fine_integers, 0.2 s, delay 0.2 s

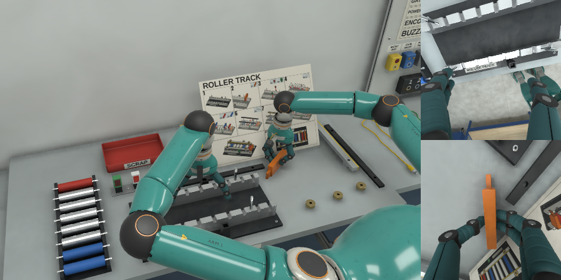R 606 -107 36, 0 0 -100, 89 47 0, 14, tips 0 -16 145, 12 15 146, -12 15 146. L 460 267 173, 1 0 -100, -44 -90 -1, 126, tips 0 75 145, 12 -74 147, -12 -74 147. Base. Camera -265 631 1003, 69 -38 -62, -48 -88 0
60601,-10699,3649,-16237,-26887,-14,1436,0,-1646,14495,1152,1507,14633,-1151,1492,14629,45975,26672,17291,-30558,7092,-71,12610,0,7514,14544,1152,-7408,14653,-1152,-7408,14654,0,0,0

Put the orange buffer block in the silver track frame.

60408,-10495,5190,-16042,-26958,-34,0,0,911,13119,1151,-685,13685,-1151,-558,13680,45975,26668,17288,-30558,7093,-69,12610,0,7514,14544,1151,-7408,14653,-1152,-7408,14653,0,-1,0
